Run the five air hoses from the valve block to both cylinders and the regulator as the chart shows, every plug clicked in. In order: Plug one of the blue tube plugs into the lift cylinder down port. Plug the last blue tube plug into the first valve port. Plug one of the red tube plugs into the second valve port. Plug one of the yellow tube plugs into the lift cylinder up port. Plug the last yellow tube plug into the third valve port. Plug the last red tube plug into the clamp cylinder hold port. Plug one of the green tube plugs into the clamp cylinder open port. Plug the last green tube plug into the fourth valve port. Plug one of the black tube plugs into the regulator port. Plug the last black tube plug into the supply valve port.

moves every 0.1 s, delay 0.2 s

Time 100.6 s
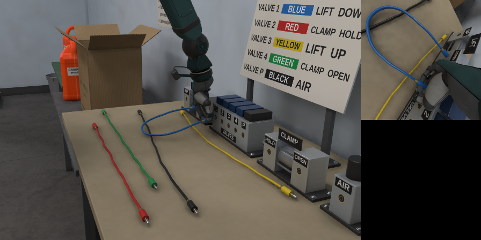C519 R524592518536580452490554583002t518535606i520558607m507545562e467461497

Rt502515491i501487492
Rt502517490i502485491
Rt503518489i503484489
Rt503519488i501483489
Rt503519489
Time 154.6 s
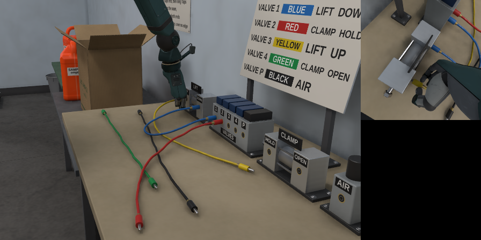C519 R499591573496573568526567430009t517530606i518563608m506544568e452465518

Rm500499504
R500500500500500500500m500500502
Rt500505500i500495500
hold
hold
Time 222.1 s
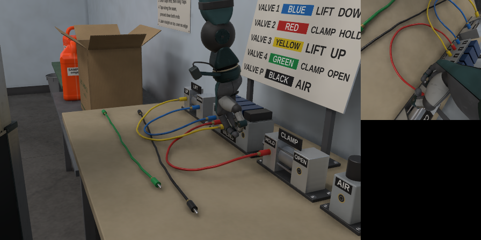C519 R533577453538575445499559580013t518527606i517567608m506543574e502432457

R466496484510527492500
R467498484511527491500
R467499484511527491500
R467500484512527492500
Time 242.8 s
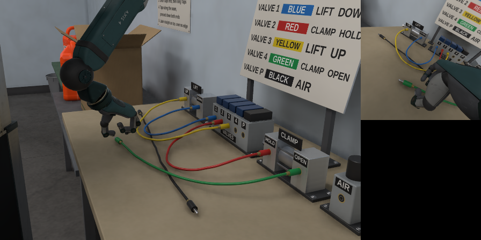C519 R460594494488596524590500543013t518527606i517567608m507543574e478473503

R496508512500495500500
R497507509500496500500
R498508504
R500510502
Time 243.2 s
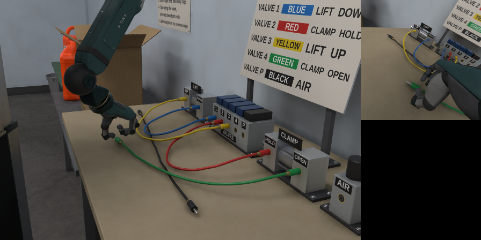C519 R458598499487596523587500550013t518527606i517567608m507543574e473475507

R500510500
R500508500t500505500i501495500
R500505500
Ri501495500
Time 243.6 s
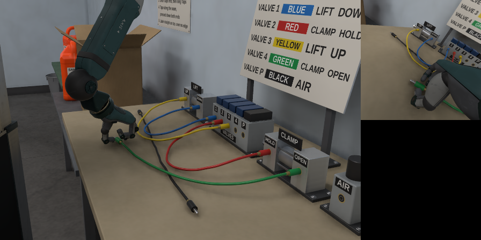C519 R458602500487596523586500551013t518527606i517567608m507543574e472478506

Ri500495500
Ri500495500
Rt500502500i501495500
Ri500499500
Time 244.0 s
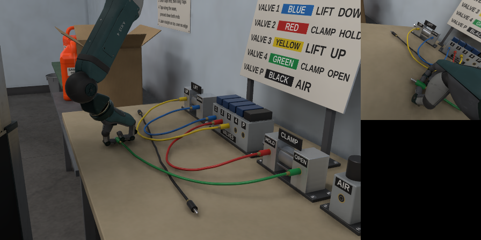C519 R458603500487596523586500551005t518532606i518560608m507543574e472478506

Rt500506497i501494496m500500499
Rt501514493i502487492m500500497
Rt502519489i504482488
Rt502514492i502486491m500500497
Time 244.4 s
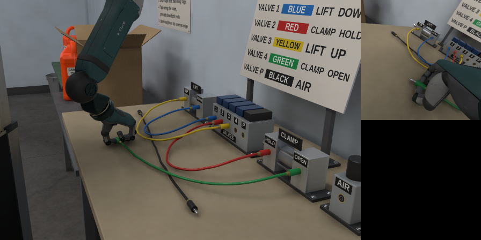C519 R458603500487596523586500551002t518533606i519558607m507543573e472478506

Rt502512494i498489494m500500497
Rt502508497i500492497m500500497
Rm500500497
Ri499491495m500500497
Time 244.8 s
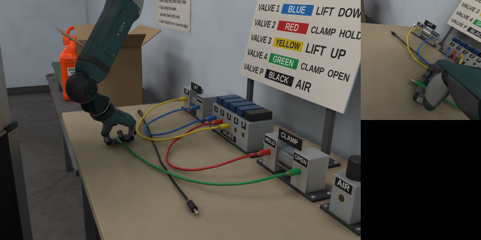C519 R458603500487596523586500551001t518534606i521556607m507543569e472478506

Rt502511494i503489493m500500497
R500495499t502513493i503487492m500500497
R500486499500501501500t502514492i501486491
R504476499500505503500t502510495i497490494m500501498
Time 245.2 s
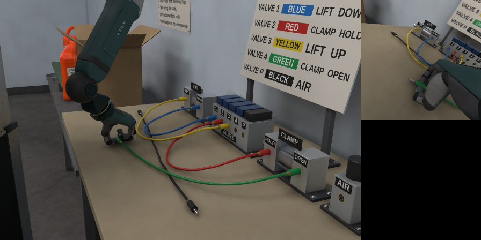C519 R458602500487596523586500551001t518534606i524556608m507543565e472478506

R509469499501510506500t502508496i501491496m500501498
R517466497501516508500t502509496
R525466495502521511500m500501499
R531471494502525512500t502511494i502489493
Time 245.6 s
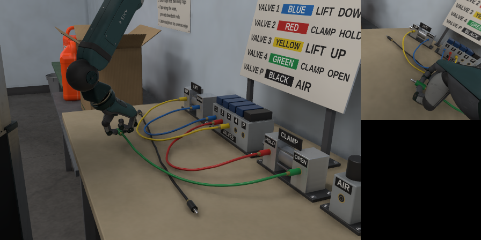C519 R460592499484595525590504542002t518534606i519557608m507544563e478465505

R534477494503527512500t501514492i502487491
R536484493503527512500t502516491i502485490
R537489492503527513500t502513493i500487492
R538493492503527512500t502511495i501489494
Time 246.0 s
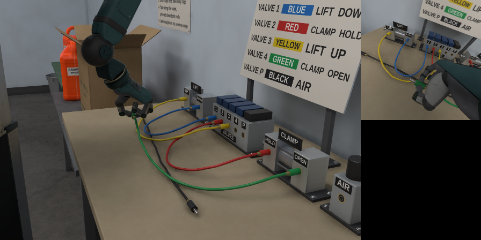C519 R472581498479591536598520509002t518534606i521557608m507545562e487448496

R539496492503527512500t502513493i503487492
R539498491503527512500t502515492i502485491
R539500491503527512500t502517490i501483489
R539501491503527512500t502519489i504482488
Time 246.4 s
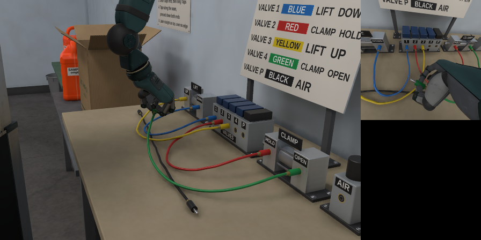C519 R488578496479585548589537473002t519534606i519557608m507545562e492438486

R541501491503527511500t502519488
R542502490502527511500
R544504490502527511500
R544508491501525510500
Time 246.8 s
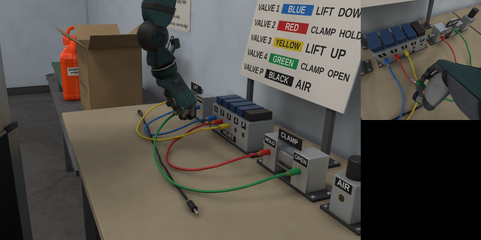C519 R504578494487580559565552444001t519535606i519556608m507545562e496435479

R544513491501524509500
R538518494501520507500
R530523497500515505500
R520522500500509503500
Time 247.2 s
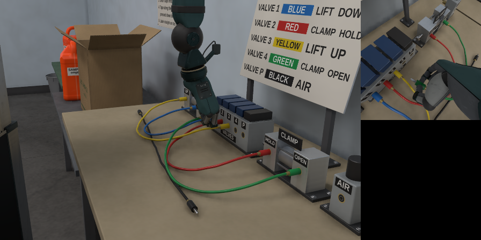C519 R522583491498577563533560428001t519535606i519556608m507545562e499439473

R512518501500504502500
R506511501t503518489
Rt502514492i503485491
Rt501510495i502489494m500501499
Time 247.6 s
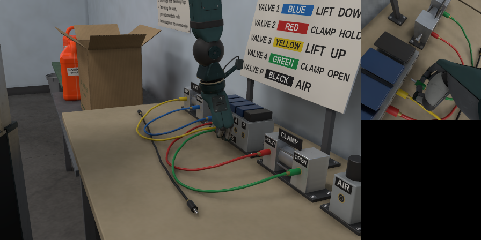C519 R530591492501577563522562424001t519535606i519556608m507545562e500447473

Rt501508496i502491495m500500499
hold
Rm500500501
R500500500
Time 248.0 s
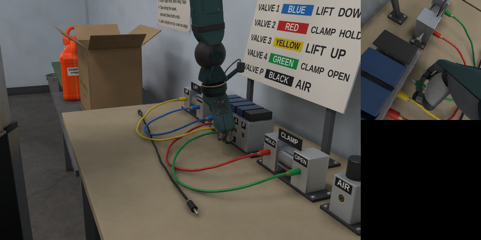C519 R530591492501577563523562425002t519534606i519557608m507546561e500448473

hold
hold
R502500500500498499500
R504500500500496498500
